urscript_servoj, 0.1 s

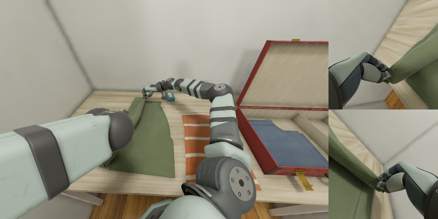R joints 116 62 45 72 1 -33 -83, 634 -368 72, 38 30 -88, 71 52 48, 1, tips 12 29 104, 18 43 106, 2 42 105, -11 40 103. L joints 155 -12 67 104 74 -32 46, 405 -16 153, 1 0 -100, -82 -57 -1, 0, tips 15 -29 105, 18 -41 105, 4 -40 105, -10 -38 103. Torso joints 553. Base. Head -43 43. Camera 114 -59 512, 53 -50 -69, -68 -73 0
servoj([2.0279, 1.0881, 0.7841, 1.2634, 0.0095, -0.5766, -1.4502]) # right
rq_move(252) # right
set_thumb([0.012, 0.029, 0.104]) # right
set_index([0.018, 0.043, 0.106]) # right
set_middle([0.002, 0.042, 0.105]) # right
set_ring([-0.011, 0.040, 0.103]) # right
servoj([2.7123, -0.2108, 1.1676, 1.8095, 1.2946, -0.5597, 0.7993]) # left
rq_move(255) # left
set_thumb([0.015, -0.029, 0.105]) # left
set_index([0.018, -0.041, 0.105]) # left
set_middle([0.004, -0.040, 0.105]) # left
set_ring([-0.010, -0.038, 0.103]) # left
set_torso([0.553])
set_base([0.000, 0.000, 0.0000])
set_head([-0.7519, 0.7517])

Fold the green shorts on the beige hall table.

servoj([2.0011, 1.0500, 0.7996, 1.2427, -0.0059, -0.5600, -1.4271]) # right
rq_move(255) # right
set_thumb([0.018, 0.069, 0.080]) # right
set_index([0.015, 0.019, 0.092]) # right
set_middle([0.005, 0.030, 0.098]) # right
set_ring([-0.010, 0.039, 0.103]) # right
servoj([2.7129, -0.2094, 1.1684, 1.8111, 1.2948, -0.5597, 0.7999]) # left
set_thumb([0.019, -0.069, 0.081]) # left
set_index([0.014, -0.017, 0.090]) # left
set_middle([0.004, -0.028, 0.098]) # left
set_ring([-0.010, -0.039, 0.102]) # left
set_base([-0.008, -0.009, 0.0000])
set_head([-0.7490, 0.7519])
